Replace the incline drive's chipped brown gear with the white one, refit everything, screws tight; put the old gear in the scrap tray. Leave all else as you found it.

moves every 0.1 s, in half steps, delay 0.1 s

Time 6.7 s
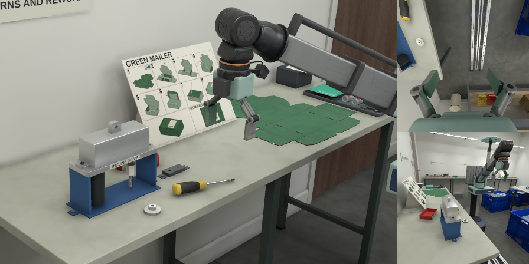C522 R522620560500600500573500432096e542573571

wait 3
R500502500e500500502
Re500500502
Re502498500
Re500498500
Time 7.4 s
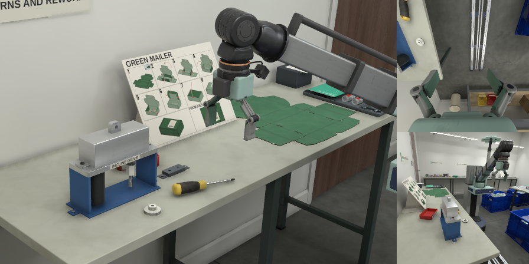C522 R522620560500600500573500432096e542573571

Re502496500
Re502496500
Re500498500
R500502500e502496500
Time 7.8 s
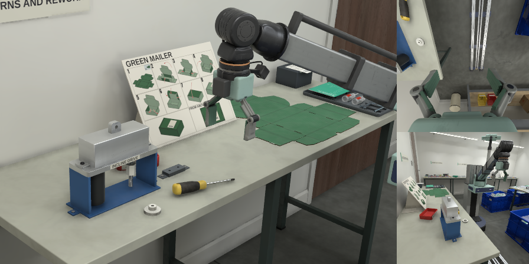C522 R522620560500600500573500432096e542573571

Re502494500
Re502494500
Re502494500
Re502494500
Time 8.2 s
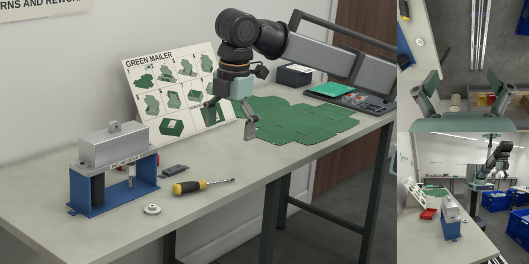C522 R522621560500600500573500432096e543572571

Re502494500
Re502494500
Re502492500
Re502492500
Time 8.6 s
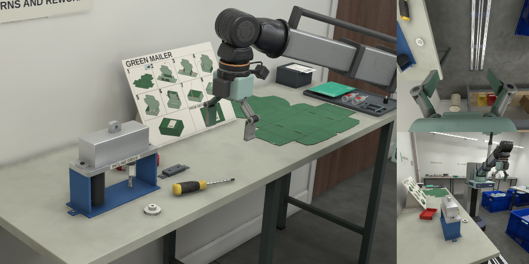C522 R522621560500600500573500432096e543571571

Re502492500
Re502492500
Re504492501
R500498500e502492500
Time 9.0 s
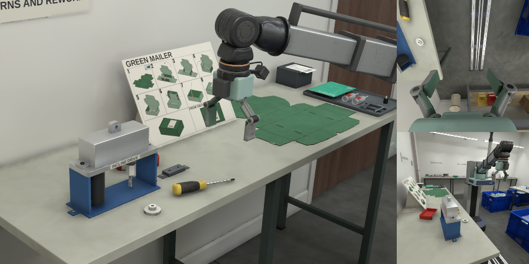C522 R522621560500600500573500432096e543570571

Re500494502
Re502492500
Re500494502
hold
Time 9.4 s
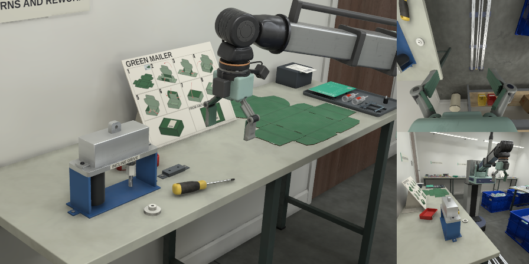C522 R522620560500600500573500432096e543568571

Re502496500
R500498500e500496502
hold
hold
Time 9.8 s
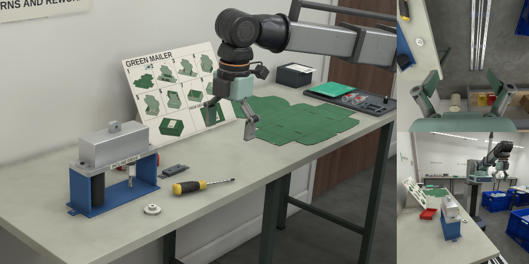C522 R522620560500600500573500432096e544568571

hold
hold
R498512520500498500460
R495526546500496500500
R489550584500494500500
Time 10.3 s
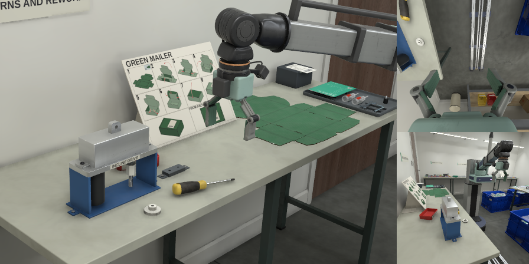C522 R522621561500600500573500432096e544568572

R485570613500492500500
R480584637500490500500
R480590649500490500500
R479592653500490500500
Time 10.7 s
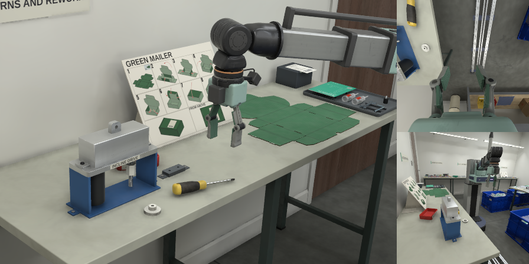C522 R519630576500600500576500435056e542576586

R479594653500490500500
R479592653502490500500
R479592653502488500500
R481588645502488500500
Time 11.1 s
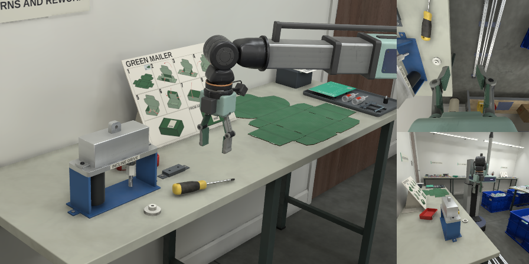C522 R516646601500600499580499439056e540589607

R481578631502490500500
R487562604502492500500
R489544573502494502500
R496524542
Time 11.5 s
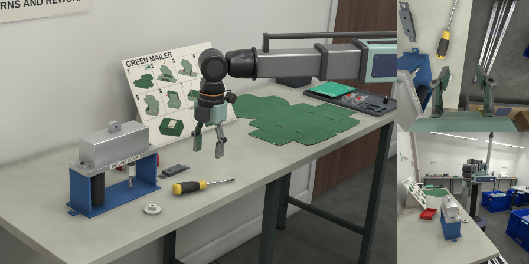C522 R513659623500600500583500444056e537601625

R498512520500498500500
hold
R500500500
hold
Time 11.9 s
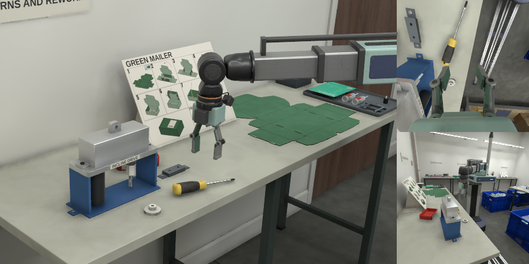C522 R512662628500600500584500446056e537603630

hold
hold
R492514511500512500500
R485530523500526500500
R474550540500546500500
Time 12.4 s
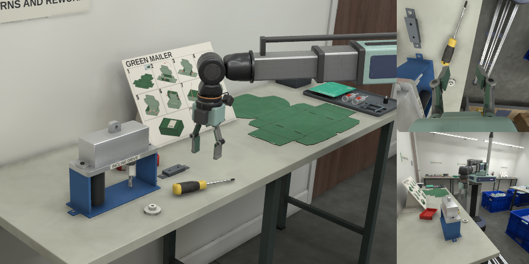C522 R512662628500600500584500445056e537604630

R470560547500562500500
R470556545500562500500
R478546536500552500500
R485526522500532500500
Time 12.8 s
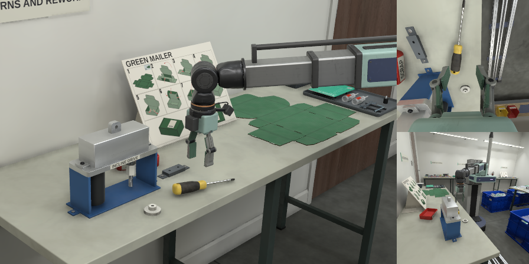C522 R508671635500600500564500423056e532611636

R494514511
hold
hold
hold
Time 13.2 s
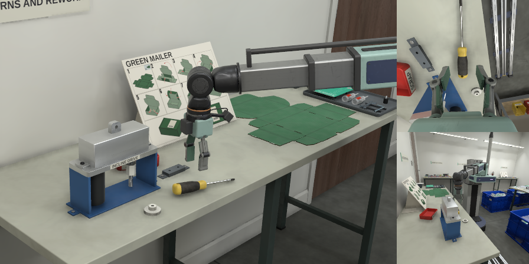C522 R506674638500600500553499415056e530614638

R491518494
R482536488502502500500
R471560484
R469572483500504500500
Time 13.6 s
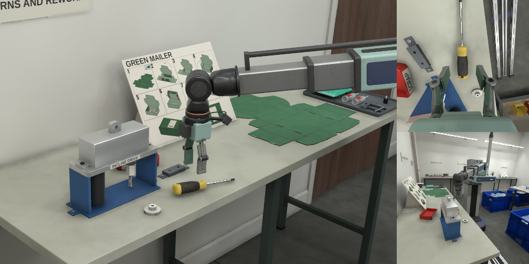C522 R504677637500600500552500415056e529616638

R476574487
R487566493
R496552497
R500536500
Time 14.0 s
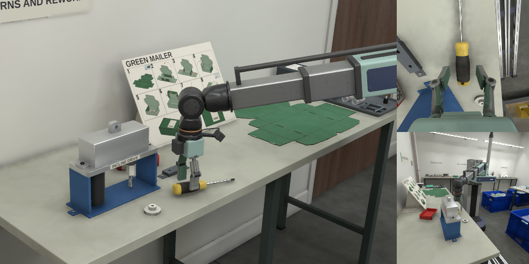C522 R501689635500600500551500414056e525626636

R500522500
R500512500
hold
hold
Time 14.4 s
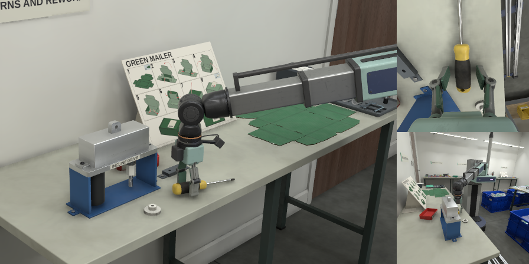C522 R501693635500600500551500414056e525630636

R500500500500500500472
hold
hold
hold
hold
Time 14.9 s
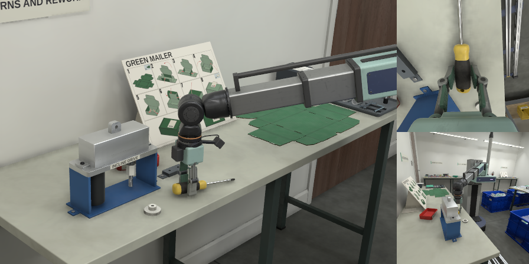C522 R501693635500600500551500414032e525630636

hold
R500500500500500500495
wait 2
R500486500497498505500
R500468500493498513500
R500438502484494527500
R502414502475492542500
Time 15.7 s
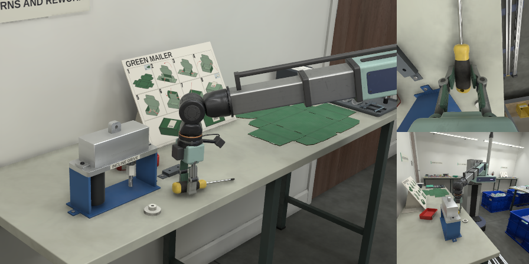C522 R501691635498600498552500414032e526629636

R502392502462488556500
R504378503453486568500
R503380505446486577500
R503388505441486580500
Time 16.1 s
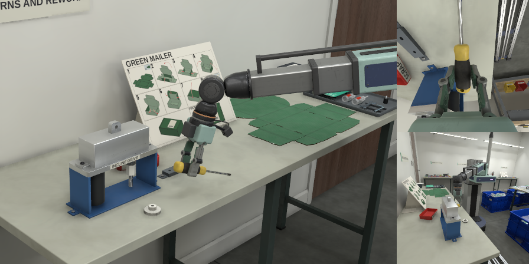C522 R501676635472594480557499418032e541618645

R503406507439486579500
R503426507439486577500
R504448509438486575500
R504466509439486571500
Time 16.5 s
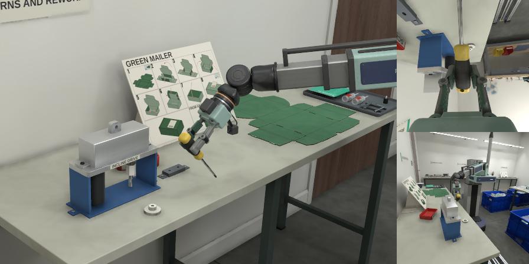C522 R502660635441563449564499423032e559619660

R504482509442488566500
R504494509448490557500
R502502509459494543500
R503504507471496531500
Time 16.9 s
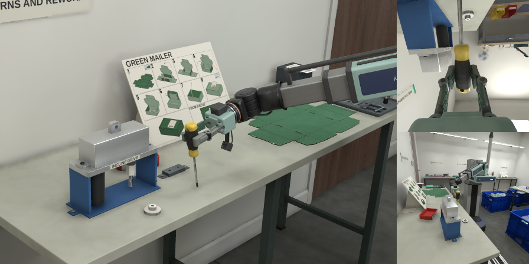C522 R503656636430519431570499429032e565637670

R501508504484498519500
R502510502492498509500
R505512505510498490500
R510512510528498471500
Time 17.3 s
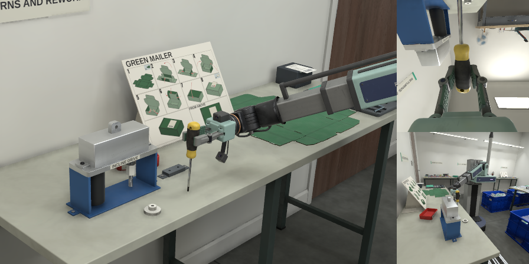C522 R503657637430500429571500430032e565647672

R515514515543500458500
R518514520551500451500
R514514519553502450500
R509512514553502450500
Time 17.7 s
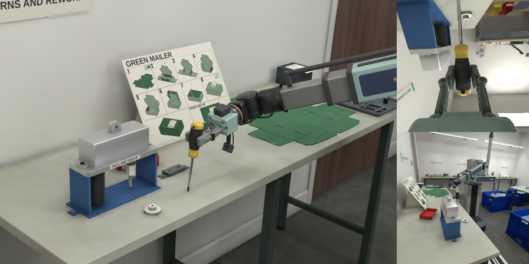C522 R505657639433524430572500431032e566636673

R504512509555502450500
R501510504554502448500
R498510502554502448500
R498510502554500448500
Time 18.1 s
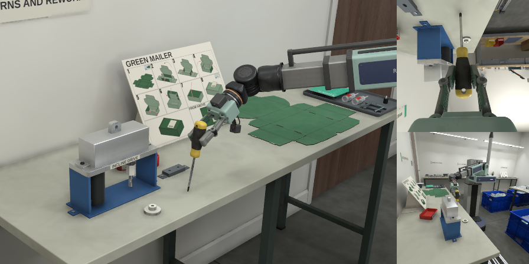C522 R507658641444559442572500431032e562619668

R496510501554500448500
R496510501554500448500
R496510501555502448500
R496508499554502448500
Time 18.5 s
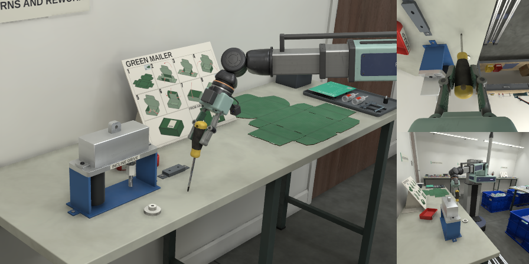C522 R507658641464585462572500431031e552607659

R496508499543502460500
hold
hold
R498510502
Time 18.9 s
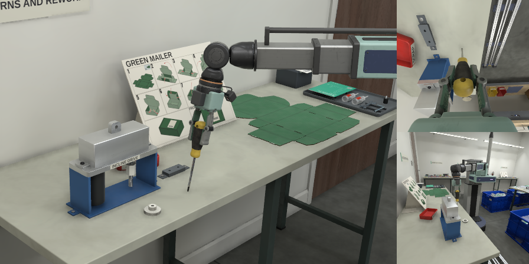C522 R507657641485598484572500431031e540601648

hold
hold
R496496501
R496478501502504498500
R492452500505522497500
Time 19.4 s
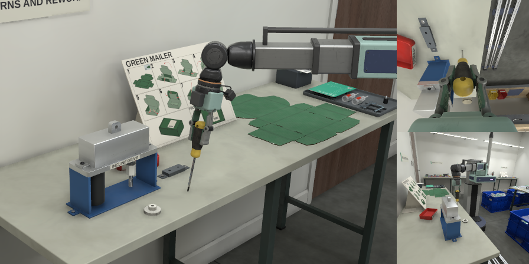C522 R507658641487598486572500431031e539601648

R487422502505544497500
R471398502506572493500
R452384505506594491500
R425378505504608489500
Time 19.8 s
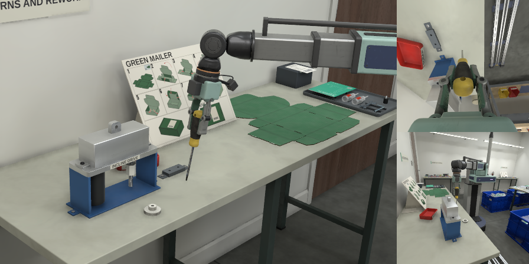C522 R505648641486599491557500418031e538592645

R405380505502616488500
R385388505500618488500
R376398505498618487500
R381410504497618487500
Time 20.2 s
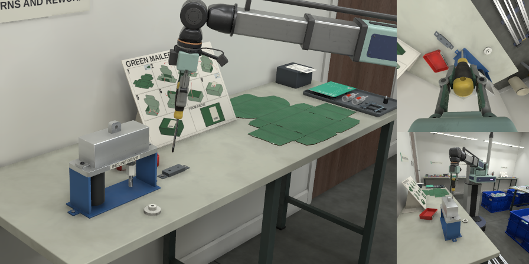C522 R491628642490600500499500400031e522575642

R393424503495616487500
R416440503496598491500
R440458502495576493500
R467476501496548497500
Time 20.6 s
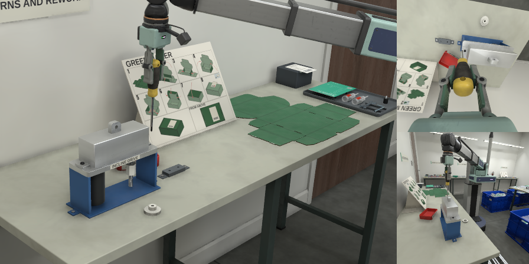C522 R473615642498600501440500420031e499562641

hold
hold
R500498500500502500500
R500500500
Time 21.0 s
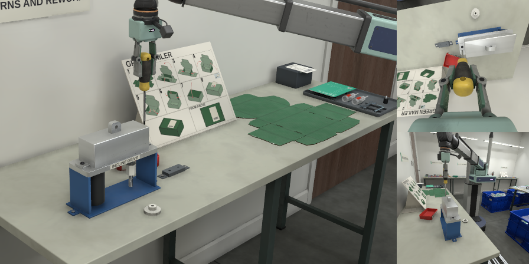C522 R469612643500600500425500434031e494560642

hold
R500504500500524500500
R500510500500570500500
R500516502500612500500
R500520502500636500500
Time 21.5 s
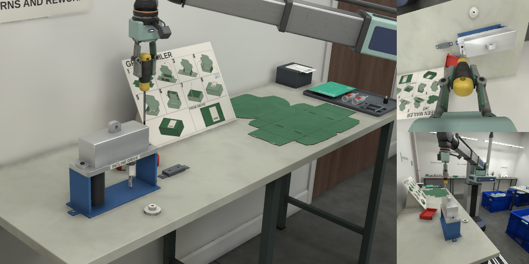C522 R469613643500600500417500444031e494560642

R500520502500646500500
R500520502500650500500
R499520504500650500500
R501520504500650500500
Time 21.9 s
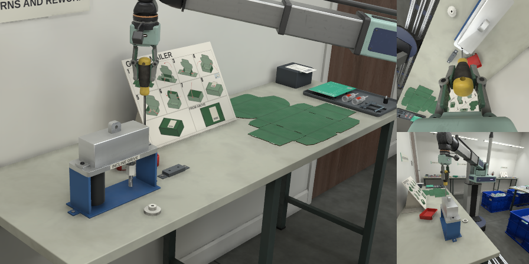C522 R469616643500600500402500518031e494563642

R501520504500650500500
R502520502500650500500
R502522502500626500500
R502522500500582500500
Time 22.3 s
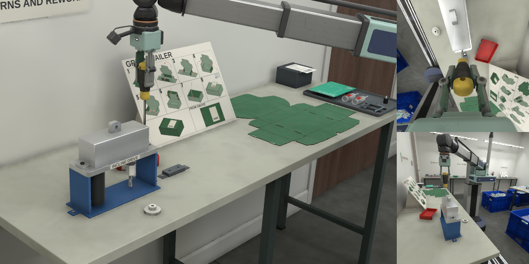C522 R469619643500600500447500585031e494566643

R502522500
R500518500
R500516500
R500514500
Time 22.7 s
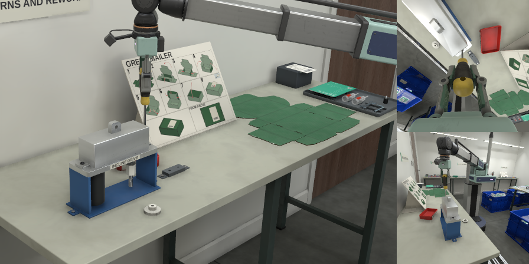C522 R470623644500600500480500598031e494569643

R500512500
hold
R500508500500500500500
hold
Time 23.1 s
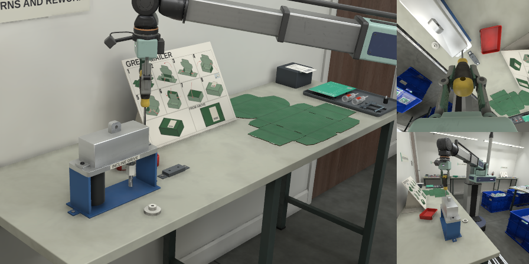C522 R470624644500600500481500598031e494570643

hold
R498508498500452500500
R496508497500402500500
R496508497500362500500
R496508497500346500500
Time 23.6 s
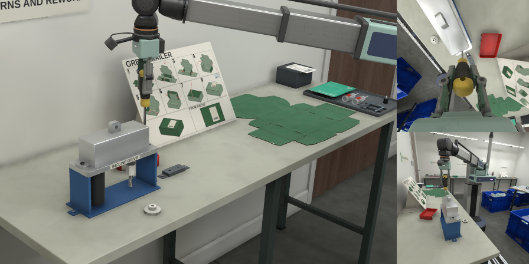C522 R469624643500600500453500588031e494570643

R499508496500342500500
R501506496500340500500
R501506496500340500500
R500506498500340500500
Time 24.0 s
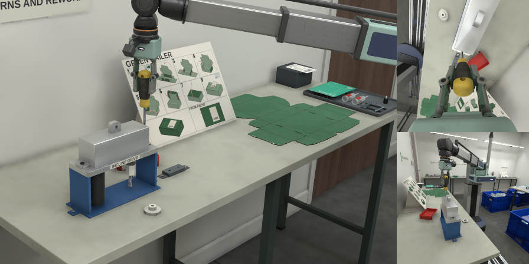C522 R469624643500600500402500522031e494570642

R500506498500340500500
R500506498500340500500
R502504498500340500500
R502504498500340500500
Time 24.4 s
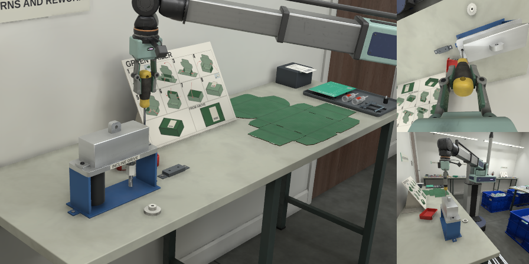C522 R470624643500600500421500439031e494570642

R502506498500338500500
R502506500500338500500
R502506500500340500500
R502506502500340500500
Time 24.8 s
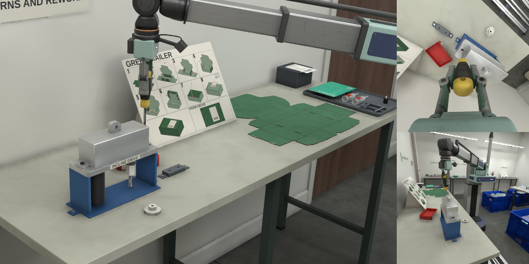C522 R470624642500600500498500400031e495570642

R502504502500340500500
R502504502500340500500
R500504502500340500500
R500504502500340500500
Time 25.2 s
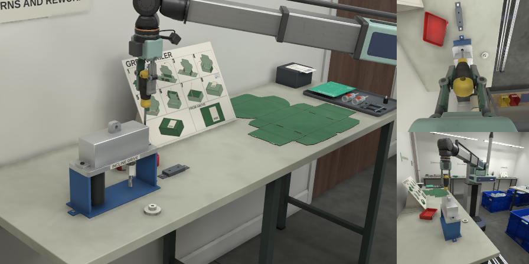C522 R470624643500600500576500434031e495570643

R500504502500340500500
R499506504500340500500
R497506504500340500500
R498504502500348500500
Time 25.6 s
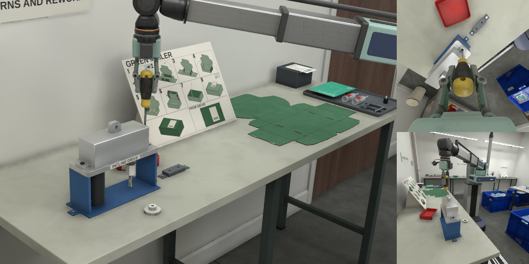C522 R470624643500600500599500516031e495570643

R498498502500388500500
R498490500500444500500
R500490500500522500500
R502490498500586502500
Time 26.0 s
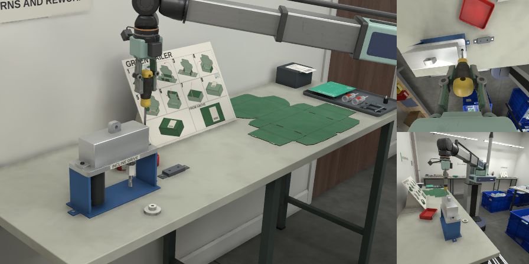C522 R470623643500600500575500566031e495570643

R502496498500630500500
R502498498500648500500
R500498498500654500500
R501500496500656500500
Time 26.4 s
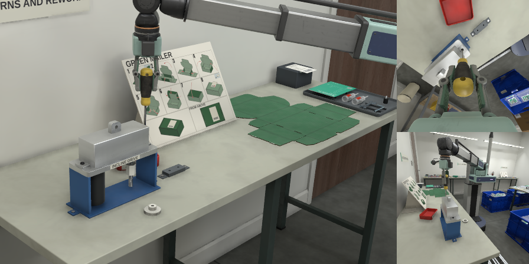C522 R470623643500600500600500505031e495569643

R501500496500656500500
R499500496500656500500
R498500498500656500500
R498500498500656500500
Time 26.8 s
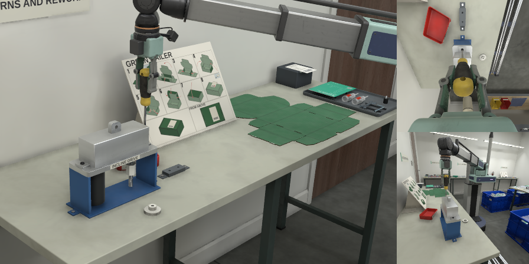C522 R470623643500600500569500427031e495569642

R498500500500656500500
R498500500500656500500
R496498499500656500500
R496498499500658500500
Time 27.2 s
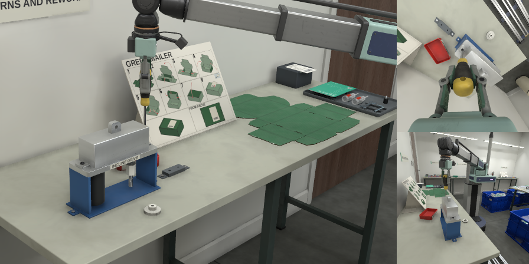C522 R470623642500600500489500401031e495569642

R496500499500658500500
R498500502500658500500
R498500502500656500500
R499500504500656500500
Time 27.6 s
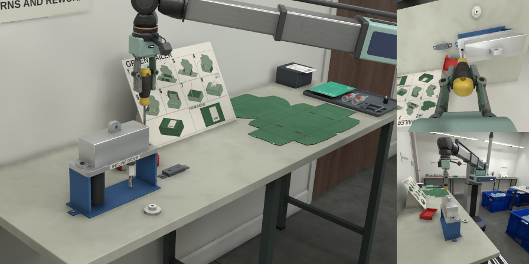C522 R469623642500600500417500444031e494569642

R499500504500656500500
R499500504500656500500
R500500502500656500500
R500500502500648500500
